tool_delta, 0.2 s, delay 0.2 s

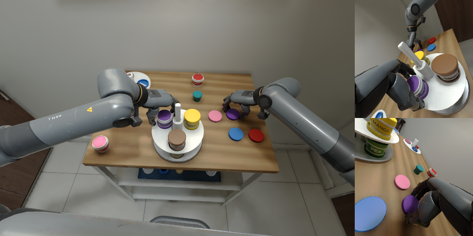R 234 574 429, 1 100 2, -73 -1 68, 48, tips 16 15 123, 27 80 124, 6 78 124, -13 40 60. L -46 483 342, 2 100 3, -85 4 -53, 63, tips 16 -7 124, 27 -87 125, 6 -86 125, -13 -41 62. Base. Head 5 55. Camera 590, 0 82 57, 100 0 0

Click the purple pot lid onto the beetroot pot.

R503507465500501495485t504531493i499483497m500487497r500501498 L500500492500500500499t500499500i500500500m500499500r500500504 E499500
